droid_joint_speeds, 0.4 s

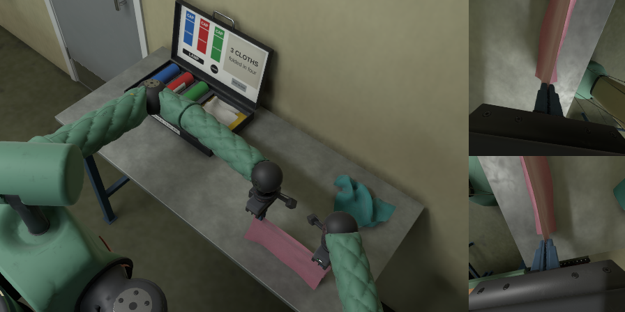R joints 88 82 -92 127 86 -86 -45, 572 -457 122, 0 0 -100, 100 -2 0, 2. L joints 80 8 -85 108 81 -96 8, 575 -222 124, 0 -1 -100, -100 0 0, 2. Torso joints 667. Base. Camera -34 -569 1317, 49 37 -79, 64 -77 3

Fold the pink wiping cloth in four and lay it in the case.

[0.04, 0.02, 0.07, 0.08, 0.07, -0.09, 0.05, 0.96, 0.04, 0.03, 0.06, 0.11, 0.07, -0.05, 0.09, 0.95, 0.000, 0.000, 0.000, 0.000]
